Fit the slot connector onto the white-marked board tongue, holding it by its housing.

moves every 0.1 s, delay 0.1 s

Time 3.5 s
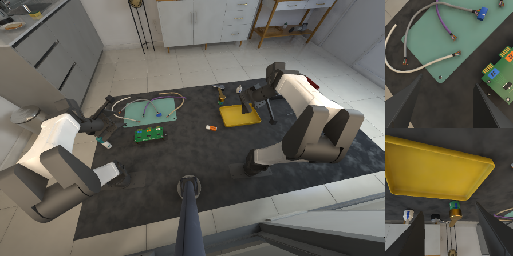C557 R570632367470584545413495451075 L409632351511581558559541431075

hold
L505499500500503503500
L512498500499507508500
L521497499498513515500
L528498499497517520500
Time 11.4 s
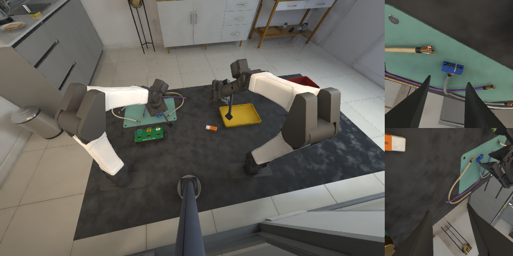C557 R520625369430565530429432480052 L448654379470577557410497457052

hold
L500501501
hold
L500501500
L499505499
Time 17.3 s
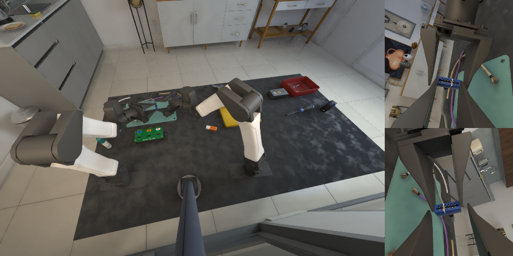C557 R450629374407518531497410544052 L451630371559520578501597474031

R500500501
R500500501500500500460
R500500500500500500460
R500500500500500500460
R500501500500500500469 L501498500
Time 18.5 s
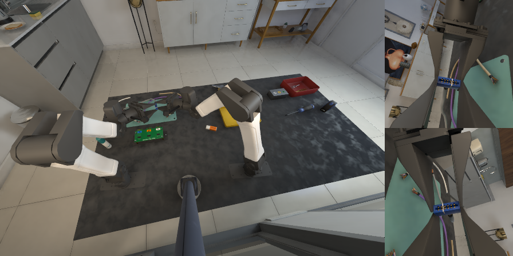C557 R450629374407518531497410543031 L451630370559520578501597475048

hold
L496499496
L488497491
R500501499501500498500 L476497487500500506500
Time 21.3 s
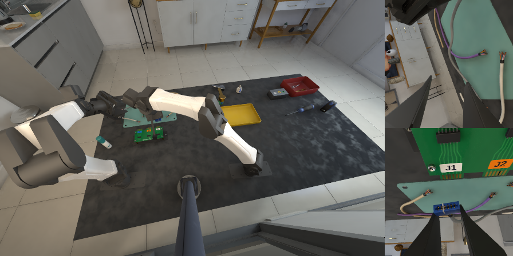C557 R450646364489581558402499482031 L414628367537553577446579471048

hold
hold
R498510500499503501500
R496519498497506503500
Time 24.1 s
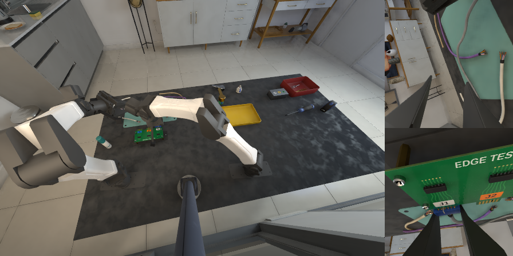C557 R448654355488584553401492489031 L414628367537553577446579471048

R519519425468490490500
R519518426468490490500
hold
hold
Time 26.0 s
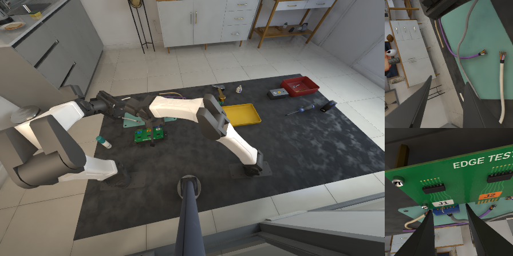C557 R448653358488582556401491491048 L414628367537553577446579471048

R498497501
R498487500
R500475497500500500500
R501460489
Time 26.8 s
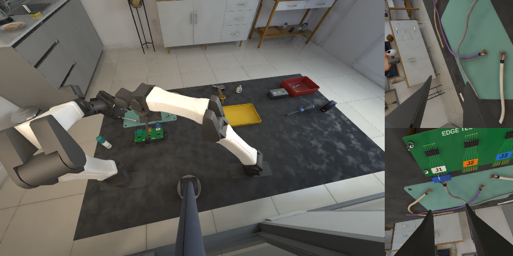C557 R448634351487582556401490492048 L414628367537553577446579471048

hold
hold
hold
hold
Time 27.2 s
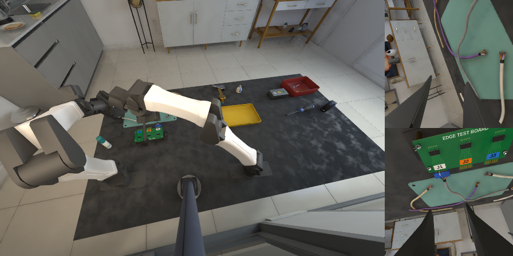C557 R449630348487582556401490491048 L414628367537553577446579471048

hold
R501501500
hold
hold
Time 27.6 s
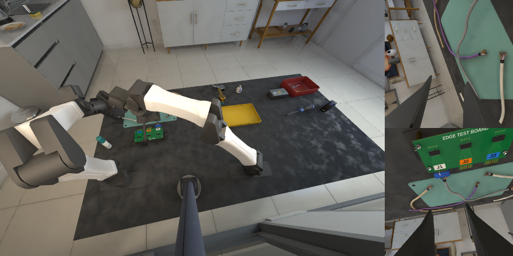C557 R449630348487582556401490491048 L414628367537553577446579471048

hold
hold
hold
hold
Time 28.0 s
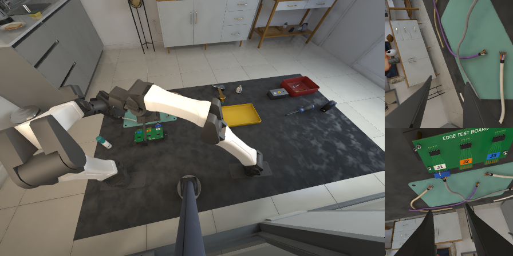C557 R449630348487582556401490491048 L414628367537553577446579471048

done
